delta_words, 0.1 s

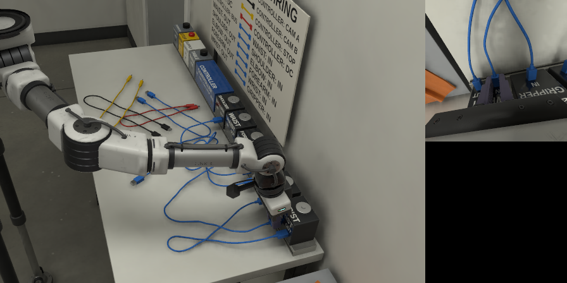R 195 843 734, 21 98 7, -33 0 95, 15. Base. Camera 1696, 4 64 77, 100 -6 0

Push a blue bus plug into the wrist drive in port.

R near 1 tipaway 0 open 15 B500500500
